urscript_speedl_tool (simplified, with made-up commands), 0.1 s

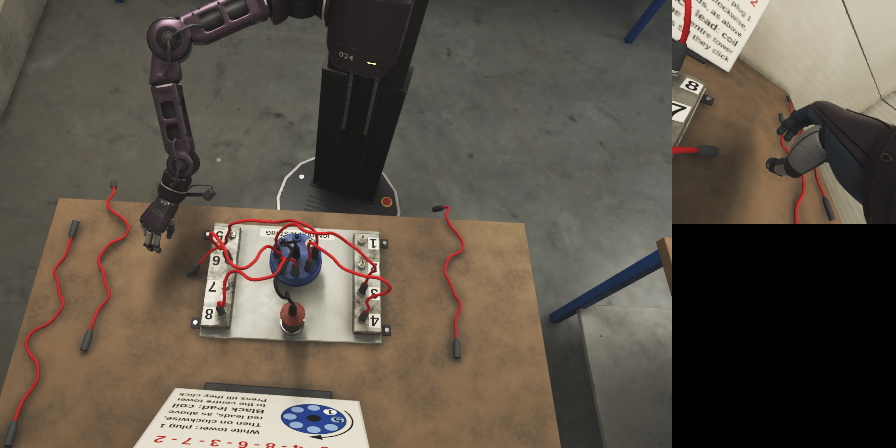R -321 1128 491, -14 96 -25, -45 -29 -84, 34, tips 13 16 105, 20 63 106, 5 62 106, -8 33 55, -18 33 50. Base. Camera 2069, 7 90 44, 100 -8 0

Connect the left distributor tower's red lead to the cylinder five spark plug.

speedl(in_tool([0.038, 0.004, 0.045, -0.22, -0.14, -0.62]), a=5)
rq_move(149)
set_thumb([0.000, 0.000, 0.000])
set_index([0.000, 0.000, 0.000])
set_middle([0.000, 0.000, 0.000])
set_ring([0.000, 0.000, 0.000])
set_little([0.000, 0.000, 0.000])
set_base([0.000, 0.000, 0.00])
